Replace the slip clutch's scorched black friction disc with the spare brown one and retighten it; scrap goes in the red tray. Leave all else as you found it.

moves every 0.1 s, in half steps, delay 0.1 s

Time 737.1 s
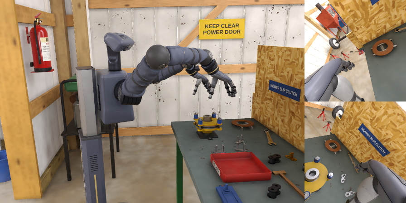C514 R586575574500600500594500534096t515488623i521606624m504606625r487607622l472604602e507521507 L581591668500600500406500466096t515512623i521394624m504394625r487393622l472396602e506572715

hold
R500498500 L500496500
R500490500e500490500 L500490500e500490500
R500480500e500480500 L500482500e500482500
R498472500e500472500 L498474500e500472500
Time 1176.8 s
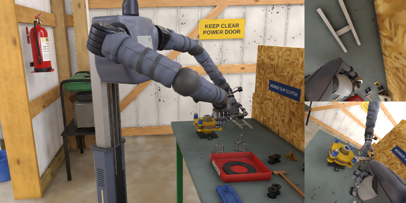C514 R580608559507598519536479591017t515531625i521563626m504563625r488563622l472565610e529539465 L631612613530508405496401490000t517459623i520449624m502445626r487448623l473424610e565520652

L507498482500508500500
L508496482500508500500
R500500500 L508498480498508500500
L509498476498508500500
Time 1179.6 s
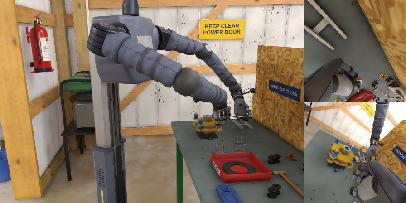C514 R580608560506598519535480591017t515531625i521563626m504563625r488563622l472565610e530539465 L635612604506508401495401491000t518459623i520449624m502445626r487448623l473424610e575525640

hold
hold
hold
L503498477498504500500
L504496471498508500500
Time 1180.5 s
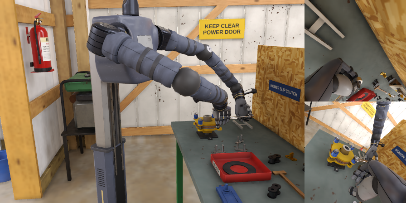C514 R581608560506598519535480591017t515531625i521563626m504563625r488563622l472565610e529539465 L635612602503508400495400492000t518459623i520449624m502445626r487448623l473424610e576526638

hold
L499498484498496500500
L497498495498490502500
L498496502498488502500
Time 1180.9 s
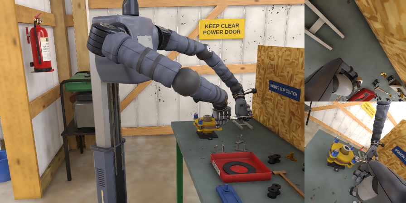C514 R581608559506598519535480591017t515531625i521563626m504563625r488563622l472565610e529539465 L635612602504508400494400492000t518459623i520449624m502445626r487448623l473424610e576525638

R500498498 L502496508500490500500
L513496514500494500500
R500500502 L526494517
L532484516
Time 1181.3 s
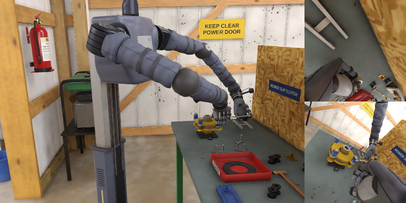C514 R580608559507598520536479591017t515531625i521563626m504563625r488563622l472565610e529539465 L636612604510508401496400492000t517459623i520449624m502444626r487448623l473424610e575524640

L525476513
L511480506
L500490502500498500500
R496498499 L498496498
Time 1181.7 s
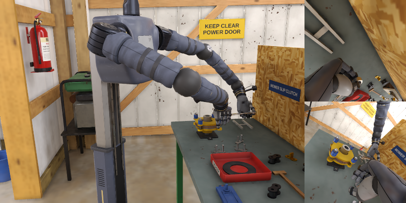C514 R581608559506598520536479591017t515531625i521563626m504563625r488563622l472565610e529539465 L641608607511508401496400492000t517459623i520449624m502445626r487448622l473424610e576525639

L500498498
hold
hold
L499500496
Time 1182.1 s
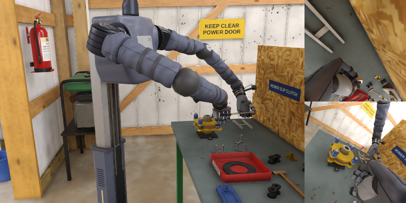C514 R581608559506598520535479591017t515531625i521563626m504563625r488563622l472565610e529539465 L641608607512508401495400491000t517459623i520449624m502445626r487448622l473424610e576524639

L499498494
hold
R500500498 L500498498
R500500498
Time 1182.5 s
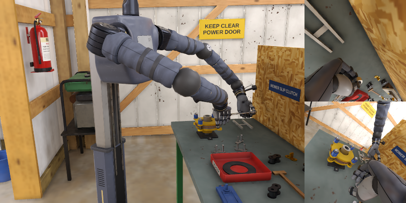C514 R581608559506598520535479591017t515531625i521563626m504563625r488563622l472565610e529539465 L641608607511508401495400492000t517459623i520449624m502445626r487448622l473424610e576524639

hold
L496496503498496500500
L489490506498488500500
L480488510498478500500
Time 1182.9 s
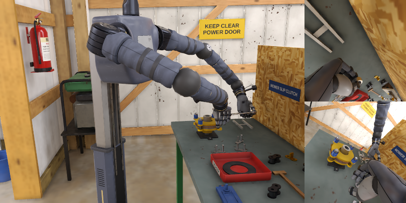C514 R581608559506598520536479591017t515531625i521563626m504563625r488563622l472565610e529539465 L641608606512508401495400492000t517459623i520449624m502445626r487448622l473424610e576524640

L470492512498472500500
L464496516500468500500
L461498520500464502500
L458498523498464502500
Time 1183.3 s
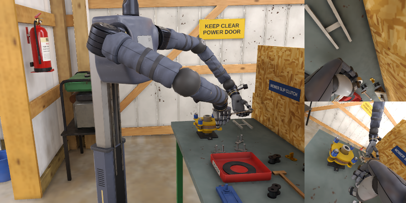C514 R581608559506598520535479591017t515531625i521563626m504563625r488563622l472565610e529539465 L636606610532507406497400492000t517459623i520449624m502445626r487448622l473424610e568516651

L454500526498466500500
L449500531500466502500
L446498536500466502500
L445498542500466500500
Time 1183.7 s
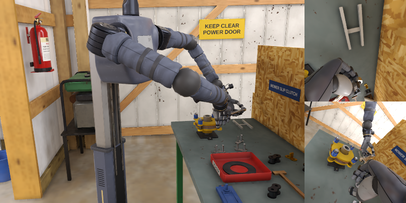C514 R581608559506598520536479591017t515531625i521563626m504563625r488563622l472565610e529539465 L627606616556507418500400491000t517459623i520449624m502445626r487448622l473424610e556511661

L443500549498464500500
L440500553498464500500
L438500556500464500500
L439500558500466500500
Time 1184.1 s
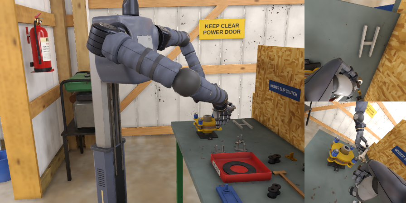C514 R581608559506598520536479591017t515531625i521563626m504563625r488563622l472565610e529539465 L616606627576507436502400492000t517459623i520449624m502445626r487448622l473424610e547506667

L439500558500466500500
L446504552500470500500e493490504
Re500498502 L459512539500476500500e509498496
L474516522498486500500
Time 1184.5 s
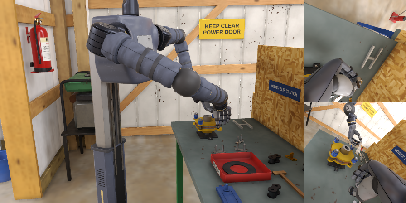C514 R581608559506598520536479591017t515531625i521563626m504563625r488563622l472565610e529539465 L603606640590507457504400492000t517459623i520449624m502445626r487448622l473424610e542502669

L489510506498494500500
hold
hold
hold
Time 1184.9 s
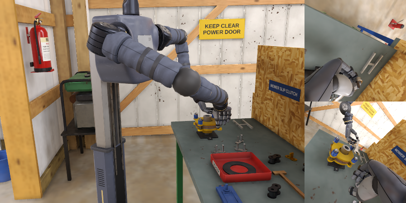C514 R581608559506598520536479591017t515531625i521563626m504563625r488563622l472565610e529539465 L600609644593507463504400493000t517459623i520449624m502445626r487448622l473424610e544503668

hold
L500510492500500502500
R500500500 L501520484
L499516478500498502500
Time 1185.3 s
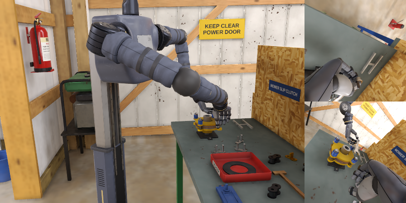C514 R580608559507598520535479591017t515531625i521563626m504563625r488563622l472565610e529539465 L600609643593507463505400492000t517459623i520449624m502445626r487448622l473424610e545504668

L499504478
L499498476
L499498478
L499500486
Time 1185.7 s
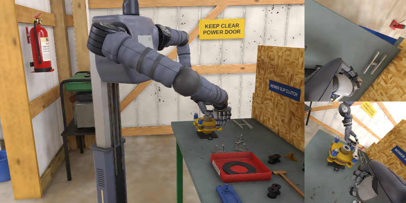C514 R581608559506598520536479591017t515531625i521563626m504563625r488563622l472565610e529539465 L600612638593508464506401492000t517459623i520449624m502445626r487448622l473424610e547506667

hold
L500500498
hold
hold
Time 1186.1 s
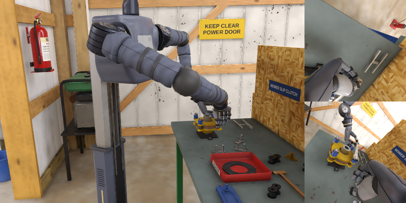C514 R581608559506598520536479591017t515531625i521563626m504563625r488563622l472565610e529539465 L600612637593508464506401492000t517459623i520449624m502445626r487448622l473424610e547507667

hold
L511498496498504500500
L525498491498506500500
L527498490500508500500
L519498492500508500500
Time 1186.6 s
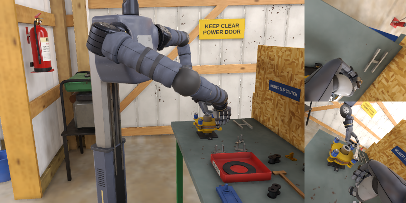C514 R581608559507598520535479591017t515531625i521563626m504563625r488563622l472565610e529539465 L602612636592508461506400492000t517459623i520449624m502445626r487448622l473424610e548507667

L515498493
L515498493
hold
hold
